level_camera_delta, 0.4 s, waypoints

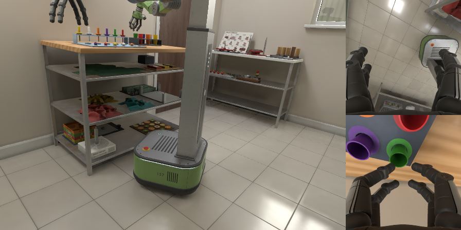R -344 -28 2062, -30 94 18, -51 0 -86, 29, tips 18 -22 146, 18 23 147, -18 17 145, -18 -17 145. L -416 -25 957, 0 100 0, 29 0 96, 126, tips 18 74 147, 18 -74 147, -18 -74 147, -18 74 147. Base. Camera 962, 2 34 94, 100 -7 0

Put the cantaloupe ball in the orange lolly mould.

R515514346500500500503t500498500i500501500m500506501r500494501 L500500499500500500500 B500500500
